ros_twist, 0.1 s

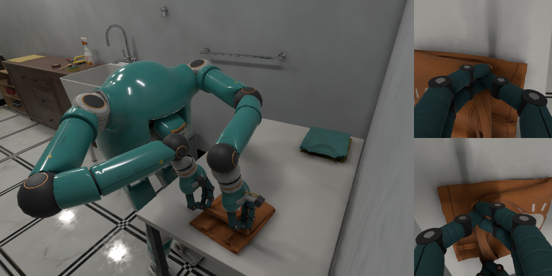R 422 -94 845, 10 27 -96, -11 96 26, 0, tips 0 -10 144, 12 -1 145, -12 1 145. L 559 -73 843, 15 19 -97, 9 -98 -18, 0, tips 0 7 143, 12 0 145, -12 -2 147. Base. Camera 862 -471 1408, -64 59 -50, 70 71 -6

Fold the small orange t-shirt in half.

right_twist: {linear: {x: 0.003, y: -0.056, z: -0.044}, angular: {x: 0.14, y: -0.01, z: -0.04}}
right_gripper: {position: 0.000}
right_thumb: {thumb_x: 0.000, thumb_y: 0.000, thumb_z: 0.000}
right_index: {index_x: 0.000, index_y: 0.000, index_z: 0.000}
right_middle: {middle_x: 0.000, middle_y: 0.000, middle_z: 0.000}
left_twist: {linear: {x: 0.006, y: -0.053, z: -0.041}, angular: {x: 0.08, y: -0.03, z: -0.04}}
left_gripper: {position: 0.000}
left_thumb: {thumb_x: 0.000, thumb_y: 0.000, thumb_z: 0.000}
left_index: {index_x: 0.000, index_y: 0.000, index_z: 0.000}
left_middle: {middle_x: 0.000, middle_y: 0.000, middle_z: 0.000}
cmd_vel: {linear: {x: 0.000, y: 0.000}, angular: {z: 0.00}}
